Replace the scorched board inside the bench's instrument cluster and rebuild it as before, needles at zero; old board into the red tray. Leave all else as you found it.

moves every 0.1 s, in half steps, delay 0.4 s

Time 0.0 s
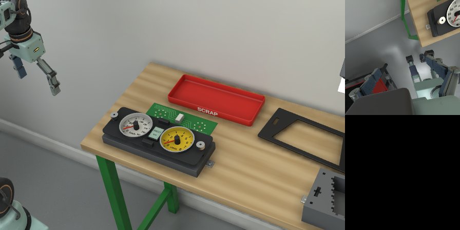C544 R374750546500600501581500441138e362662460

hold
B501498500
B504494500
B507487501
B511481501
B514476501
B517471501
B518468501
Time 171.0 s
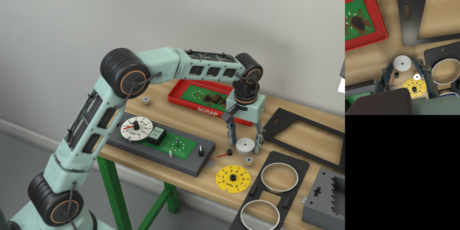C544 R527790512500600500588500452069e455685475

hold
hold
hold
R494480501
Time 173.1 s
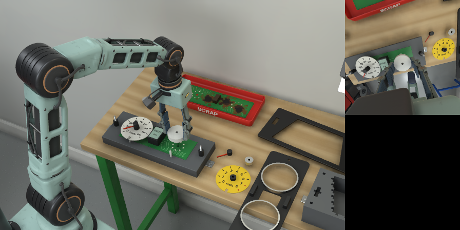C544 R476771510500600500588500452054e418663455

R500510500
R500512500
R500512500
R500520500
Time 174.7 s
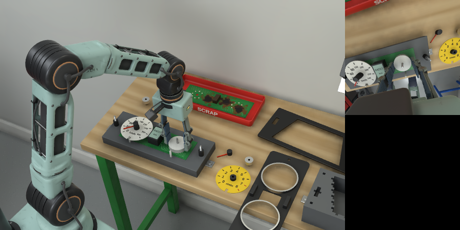C544 R476782510500600500588500452054e422665460

hold
hold
hold
R500482500
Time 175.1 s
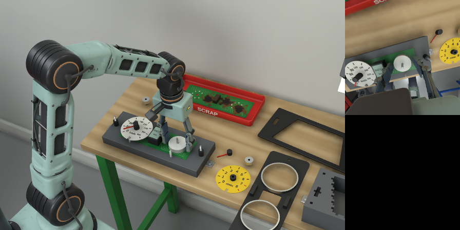C544 R476783510500600500588500452068e422665460

R500464500500500500464
R504450499
R511448491
R533456476
R555466461
R571476451
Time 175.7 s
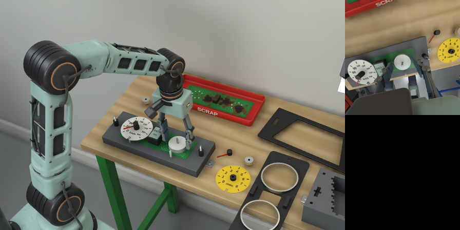C544 R476779510500600500588500452064e421664458

R578484445
R582494444
R580506444
R577520447
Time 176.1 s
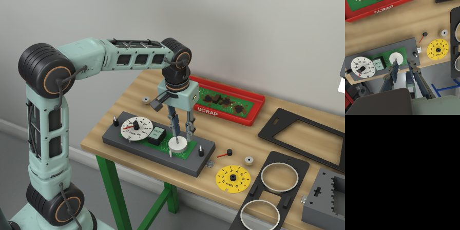C544 R485768504500600500588500452031e421664455

R573532449
R560554457
R544568469
R524564483
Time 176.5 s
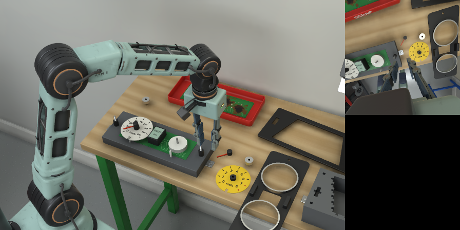C544 R501767493499600500588501452032e428666456

R509550493
R500528500
R500512500
R500502500
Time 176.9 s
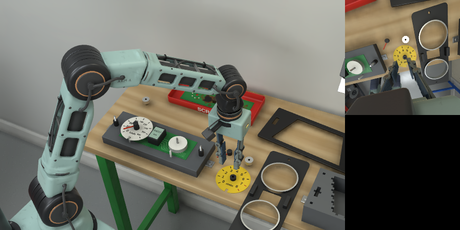C544 R514778484499600500588501452032e439670459

hold
hold
R500512500
R498524500
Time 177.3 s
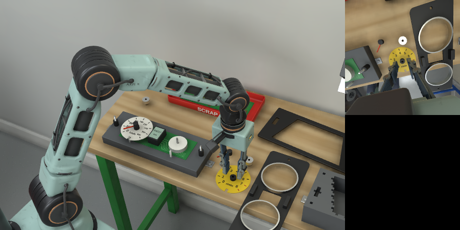C544 R515786483500600500588500452032e442672461

R498522500
R500514500
hold
hold
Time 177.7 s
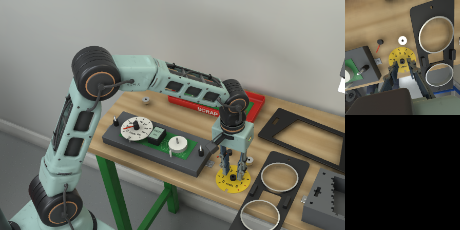C544 R515788483500600500588500452032e443673461

R500500500500500500477
hold
hold
hold
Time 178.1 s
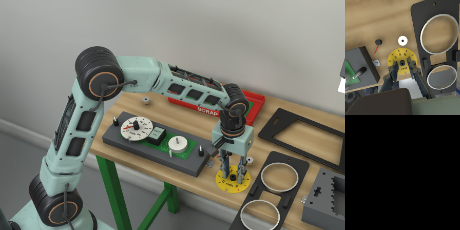C544 R515790483500600500588500452031e444673462

hold
hold
hold
hold
